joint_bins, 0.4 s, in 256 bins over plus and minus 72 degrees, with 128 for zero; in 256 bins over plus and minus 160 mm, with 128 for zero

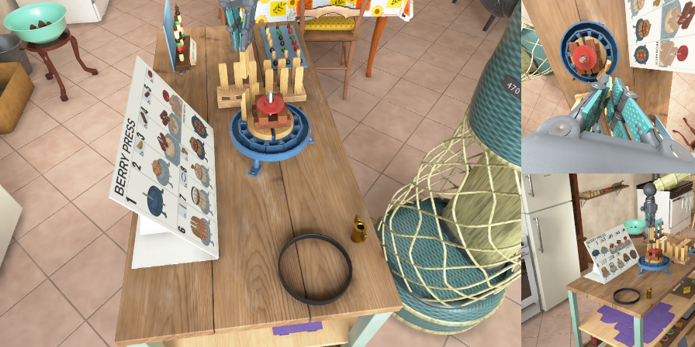R joints 145 41 32 105 -55 -70 -15, 715 -310 305, 0 -1 -100, 78 -63 1, 8. Torso joints 645. Base. Camera 908 414 726, -19 -61 -77, -95 32 -1

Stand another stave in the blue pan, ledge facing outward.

118 123 140 124 126 127 94 0 127 128 128 128
